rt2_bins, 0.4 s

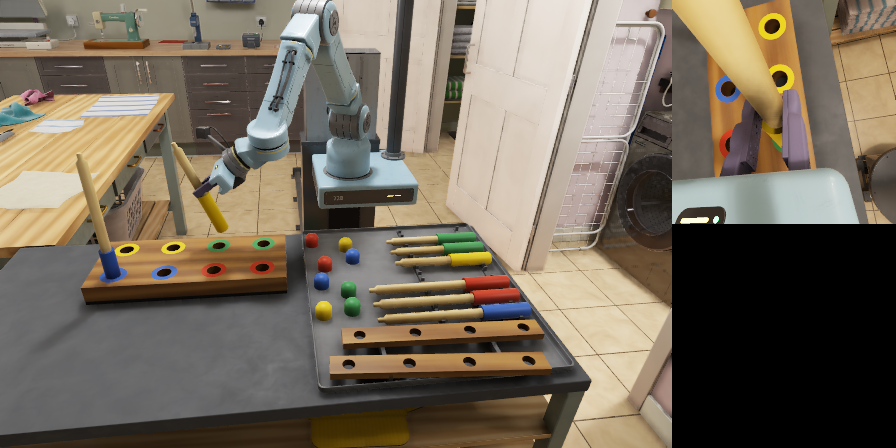R 508 -403 1047, -2 -81 -58, -100 2 1, 18. Base. Camera 1456 -220 1478, -86 11 -49, 12 99 1

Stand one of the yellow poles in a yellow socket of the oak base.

0 134 53 135 86 127 128 255 128 128 128
